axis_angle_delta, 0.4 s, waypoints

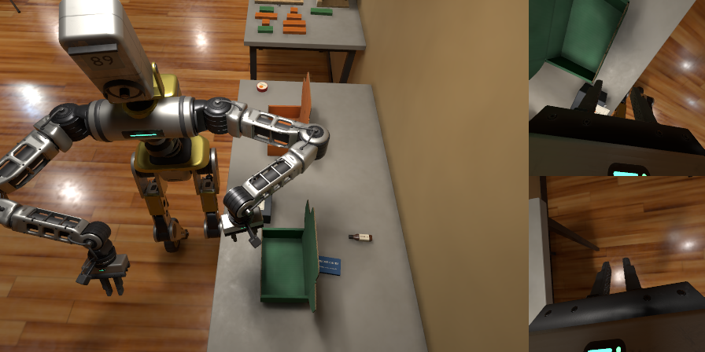R 485 -120 138, 50 0 -87, 0 -100 0, 22. L 371 279 226, 2 3 -100, 18 -98 -2, 50. Base. Camera 730 299 1117, -54 5 -84, 8 100 1

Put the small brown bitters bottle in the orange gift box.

right position: 0.0 0.0 0.0
left position: -7.0 13.7 6.0; rotation: 0.16 -0.09 0.98 18.9
base: 0.0 0.0 0.0
